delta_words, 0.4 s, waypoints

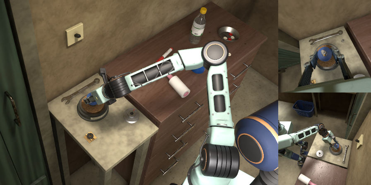R -79 1173 895, -38 81 44, 75 0 66, 53. Camera 2141, 8 78 62, 99 -10 0

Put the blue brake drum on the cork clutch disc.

R up 1 tipaway 0 open 19
